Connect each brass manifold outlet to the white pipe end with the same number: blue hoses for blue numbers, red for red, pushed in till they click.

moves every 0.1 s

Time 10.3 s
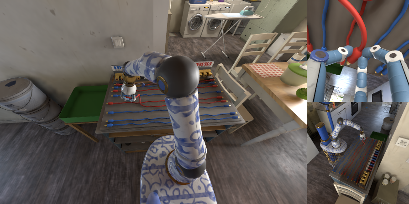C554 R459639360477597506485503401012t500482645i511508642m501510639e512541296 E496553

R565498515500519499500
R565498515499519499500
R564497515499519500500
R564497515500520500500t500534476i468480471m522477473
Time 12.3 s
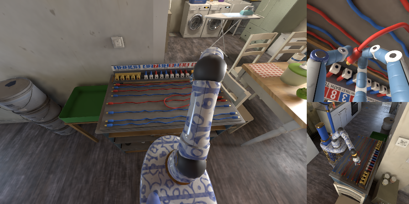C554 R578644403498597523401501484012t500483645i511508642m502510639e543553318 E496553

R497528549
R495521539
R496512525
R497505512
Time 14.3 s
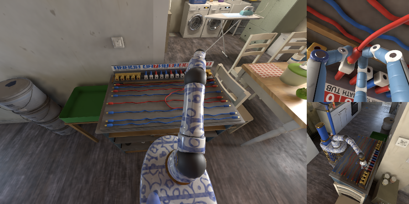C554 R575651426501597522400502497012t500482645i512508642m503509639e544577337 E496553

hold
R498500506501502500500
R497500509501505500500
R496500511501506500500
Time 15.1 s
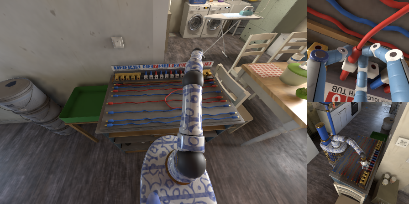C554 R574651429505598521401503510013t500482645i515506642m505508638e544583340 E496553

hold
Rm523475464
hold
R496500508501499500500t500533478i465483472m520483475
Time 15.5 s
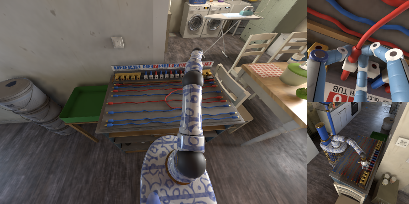C554 R575651430505598521401503511014t500481645i515505642m506508638e544583341 E496553

R497501505500499500500t500513494i486493493m507492493
R499503501t500499500i499500500m499500500
R499504501500499500500t500499500i500501500m498501500
R499503501
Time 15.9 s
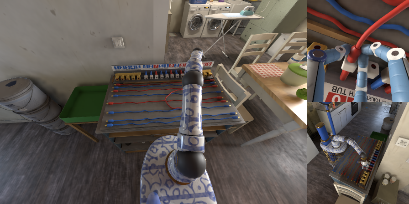C554 R575652429505598521401503511018t500477646i518506643m505509638e544583340 E496553

hold
Rt500502499i498499499
Ri497498499
Ri496498499
Rt500503498
R501499499i495498499
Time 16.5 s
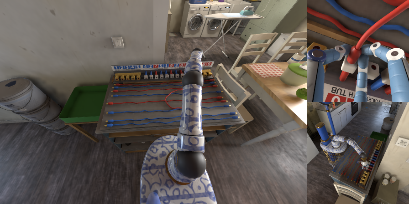C554 R574652429505598521401503511017t500478646i517506643m504509638e544583340 E496553

Ri495497499
Rt500504499i495497499
Ri494496498m501499500
Ri494496497
R499493498t500502499i495496497m500500499
R495482494
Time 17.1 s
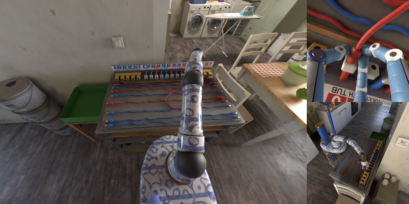C554 R574651429505598521401503511017t500478646i516506644m503510638e544582339 E496553

R483474487i495496496m500500499
R466473479t500503498i497498497
R452479474t500496501i505505502m488504505e462458475
R446485471i508508504m482505507e461462472
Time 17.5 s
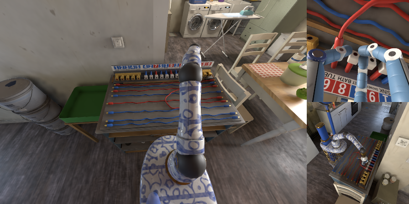C554 R562641421505598522401503510014t500480645i514503641m501511639e533567332 E496553

R444489471t500495502i508509505m480503507e464468471
R443491471m485501504e468472470
R443492471i503504501m491500502e471476471
R442493472499500501500t500499500m495500501e474480471
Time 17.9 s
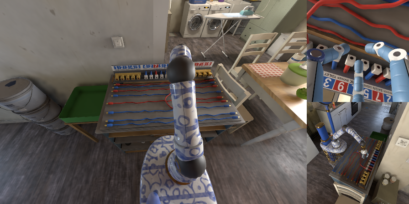C554 R539637409505597522401503510033t500475646i521512646m481513646e520554319 E496553

R444495474499493501500i501501500e481483474
R448497477499478500500e491485478
R449499479499467500500e498487482
R447500480500464500500e499490485
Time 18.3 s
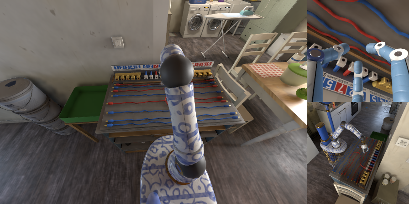C554 R516636400499598522401503484035t500474646i522513646m478513646e514548309 E496553

R444501479500464500500e498493488
R444502479499463501500e498495491
R444502479499463501500
R443501480500463501500
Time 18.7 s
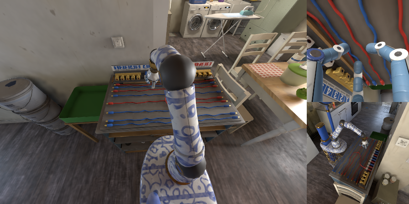C554 R493637391488598518423503436035t500474646i522513646m478513646e513546305 E496553

R443501479500464500500
R444501479500464500500
R444502479500464501500
R443501480500463501500
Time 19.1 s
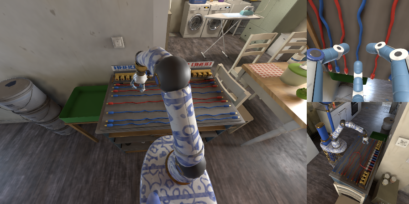C554 R469637382481598510465503406035t500474646i522513646m478513646e510547305 E496553

R446501481500463501500e485512509
R451503482500464501500e484514510
R453505482500471501500e483514509
R451508481500483501500e479514505
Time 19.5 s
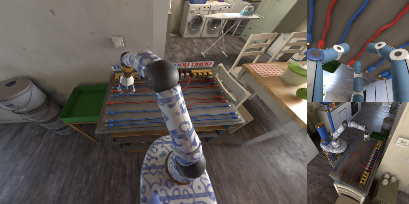C554 R447638374478597500514503401035t500474646i522513646m478513646e503552309 E496553

R447512478500493501500
R446516477
R453515480
R465513484
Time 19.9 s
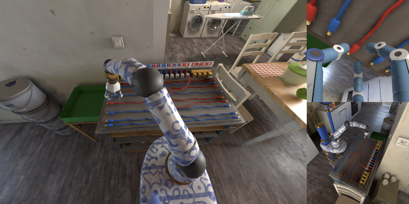C554 R426644365478597498521503402035t500474646i522513646m478513646e493558309 E496553

R479508490
R491503496
hold
hold
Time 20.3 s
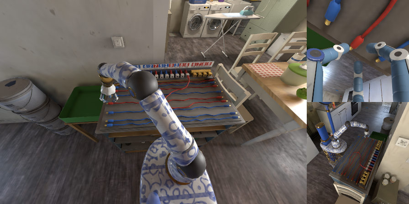C554 R420646363477597498520503402035t500474646i522513646m478513646e490560309 E496553

hold
R496513498500499500500
R493526496
R494530496500499500500
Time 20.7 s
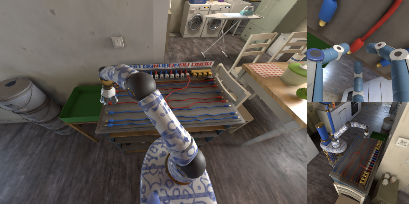C554 R419653362477597498521503402035t500474646i522513646m478513646e488562310 E496553

R498523498500499500500
R500513500
hold
R500502500
Ri502501502
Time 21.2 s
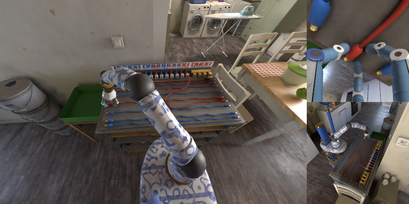C554 R419657361478597498522503402034t500474646i521512645m478513646e487565311 E496553

Rt500502501i501500502m501499501
R499503500t500504500i499499501m503498500
R499504501t500505500i498499501m504497500
Rt500506500m504497500
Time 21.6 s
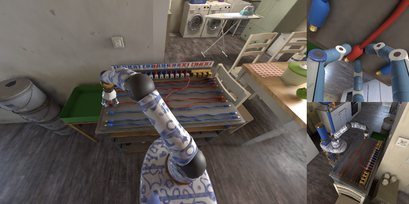C554 R419657362478597498522503402029t500478647i520512645m481511646e487565311 E496553

R499505501t500505500i498499501m504497500
R498505500t500505500m504498500
R498506500t500501500m501500500
Ri499498502
Ri501500501
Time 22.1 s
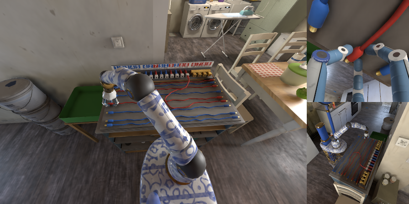C554 R419657362478598498522503402025t500481647i518512645m483510647e487565311 E496553

Rt500519491i483489491m522487487
Rt500535477i465479472m539477466
Rt500543464i457474454m544473447
Rt500542465i462474457m536472454
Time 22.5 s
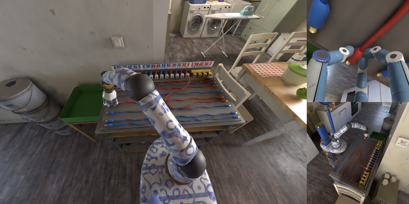C554 R419658362477597498522503402012t500484646i511510641m501511640e487565311 E496553

Rt500541466i464475460m530472459
hold
Rt500540467i463476461m528473461
R499500499t500531478i471480475m522477474
R500499499t500510494i491492496m501490496
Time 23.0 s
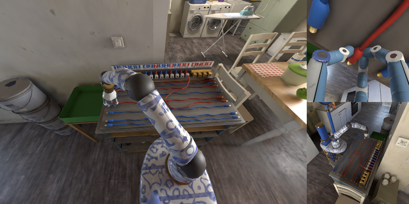C554 R419658362477597498522503402013t500484646i512510642m502511640e487565311 E496553

R500498499t500492501i509502504m481502506
Rt500490501i512504505m478504507
Rt500491501i514504505m477506507
Rt500495500i512504503m486502503
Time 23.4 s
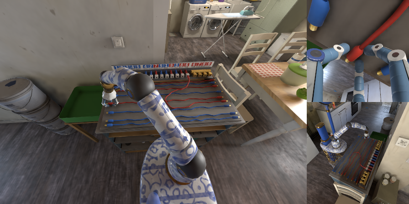C554 R418657361477597498522503402032t500473647i517511645m480514647e487564311 E496553

Rt500499500i512504504m495500501
Rt500501500i512505504
Ri512505504m501499500
R502492501i513505504
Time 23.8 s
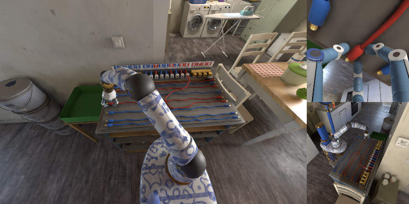C554 R418657361477597498522503402035t500474647i520512646m477513647e487564311 E496553

R503480501i514505504
R505472502i507503502e504489493
R507473503i496499499
R505483503i492497498
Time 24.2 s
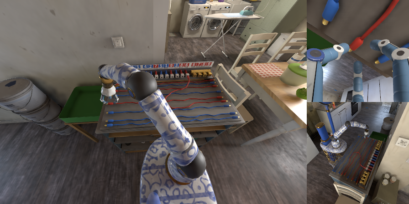C554 R421647362477597498522503402041t500474647i528515648m477513647e489561309 E496553

R503493503
hold
hold
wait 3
R499500500
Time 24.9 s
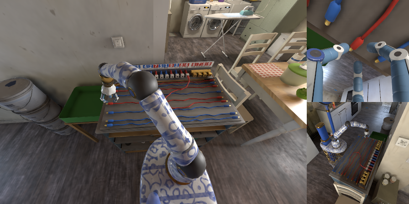C554 R421646363477597498522503402037t500474647i523513647m477513647e490560309 E496553

hold
hold
hold
R496513497
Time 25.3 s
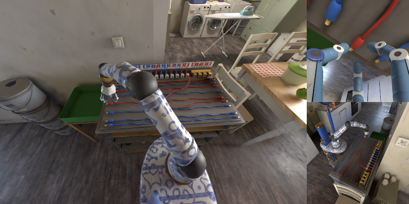C554 R420647363477597498522503402037t500474647i523513647m477513647e489561309 E496553

R493525494500499500500
R494529495
R498523498
R500513500
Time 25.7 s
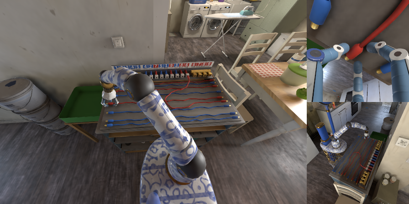C554 R419657361478597497523503403036t500474647i522513646m477513647e487564311 E496553

R500505500
hold
hold
R499504500t500505500i497498501m505497500
hold
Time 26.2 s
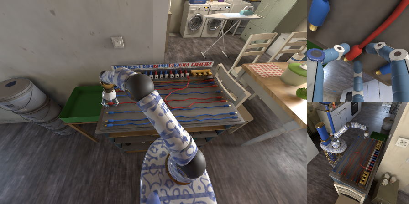C554 R419657361478598497523503403032t500476647i521512646m479512647e486565311 E496553

R498505500t500505500m505497500
Rt500505500i497498501m505497500
R497506500t500505500m505497500
Rt500505500m505497500
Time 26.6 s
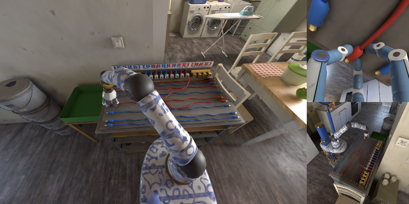C554 R419657361478598498523503403024t500481647i520512646m484509648e486565311 E496553

Rt500500499i497498501m501499499
R497507500
hold
Ri501500500m502499499
Rt500518492i480489489m522487486
Rt500533479i462479470m539477465
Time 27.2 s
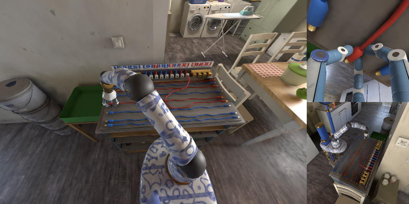C554 R419658361478598498523503403016t500482646i514510643m491509644e486565311 E496553

Rt500541467i456474453m544473447
R499503500i463475458m536473454
Ri465475460m532472457
R500493500i464475460
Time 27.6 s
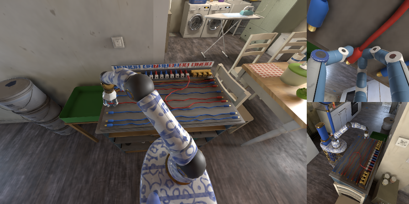C554 R419658361477597498523503403011t500483645i510510641m500510641e487565311 E496553

R500479500
R508463501t500538471i465476464m529473461
R522453503t500533477i469479471m525475469
R538460507500508500500t500531479i471480474m523476472
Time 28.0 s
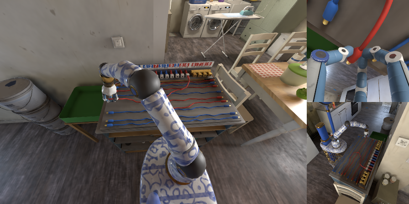C554 R424643362477597498522503402012t500483645i510510642m500510641e492559309 E496553

R551476510499519500500t500535475i468478468m527474466e526471483
R559490510499524499500t500538471i465476462m530473460
R564495511499523499500t500540468i463475459m531472456
R567497512500522499500
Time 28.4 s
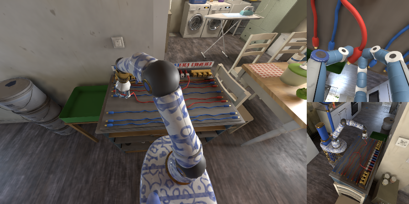C554 R449639367477597505490502401011t500483645i510509642m501510641e503547302 E496553

R567497512500521499500t500539469
R566497511500521499500i463476459m530472457
R566497512499521500500t500536473i465478465m527473463
R567497512499521500500t500539469i463476459m530472457
